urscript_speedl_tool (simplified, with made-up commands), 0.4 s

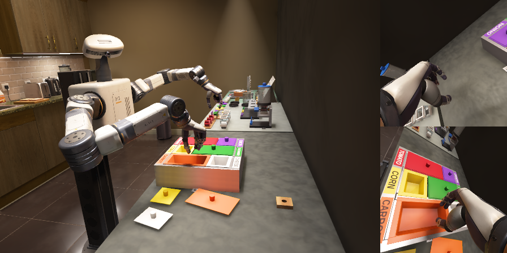R -11 355 923, 0 100 1, 70 0 72, 32, tips 15 23 124, 24 71 125, 6 70 125, -10 40 66, -21 39 60. L 130 290 1416, 0 100 0, -96 0 26, 29, tips 11 -14 124, 21 -72 125, 6 -44 74, -9 -40 66, -22 -39 60. Base. Camera 1282, -2 27 96, 100 6 0

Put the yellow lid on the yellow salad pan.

right: speedl(in_tool([0.004, -0.238, 0.030, -0.01, -0.02, -0.43]), a=5)
right: rq_move(169)
right: set_thumb([0.000, 0.000, 0.000])
right: set_index([0.000, 0.000, 0.000])
right: set_middle([0.000, 0.000, 0.000])
right: set_ring([0.000, 0.000, 0.000])
right: set_little([0.000, 0.000, 0.000])
left: speedl(in_tool([0.000, 0.000, 0.000, 0.00, 0.00, 0.00]), a=5)
left: rq_move(178)
left: set_thumb([0.000, 0.000, 0.000])
left: set_index([0.000, 0.000, 0.000])
left: set_middle([0.000, 0.000, 0.000])
left: set_ring([0.000, 0.000, 0.000])
left: set_little([0.000, 0.000, 0.000])
set_base([0.000, 0.000, 0.000])
